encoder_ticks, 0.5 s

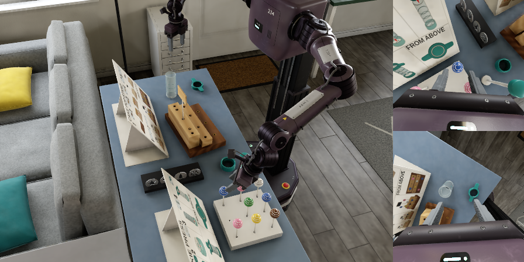R joints 128 63 -125 120 -81 14 32, 408 -286 273, 0 0 -100, -93 -36 0, 70. L joints 101 66 -123 68 -48 31 54, 573 463 176, 30 -34 -89, -74 -68 1, 46. Torso joints 867. Base. Camera 1083 1094 1257, -35 -61 -71, -87 49 2
3508,2764,622,3419,1122,2204,2416,70,3200,2800,643,2825,1505,2397,2662,46,867,0,0,2048

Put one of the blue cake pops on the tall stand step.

3508,2763,622,3419,1122,2204,2416,70,3186,2794,641,2806,1519,2408,2650,46,867,0,0,2048
